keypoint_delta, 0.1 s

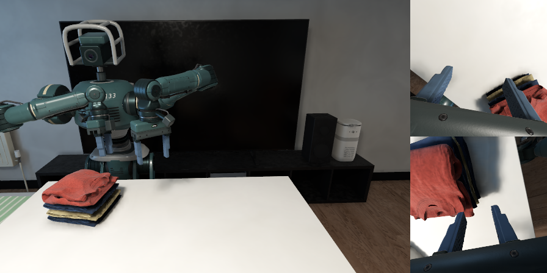R -367 356 854, 11 98 -19, 15 17 97, 40. L -165 321 725, 0 100 -1, -81 -1 -59, 79. Base. Camera 1373, 0 33 94, 100 1 0

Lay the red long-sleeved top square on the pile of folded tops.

L541500524494501511506499493 B500500500
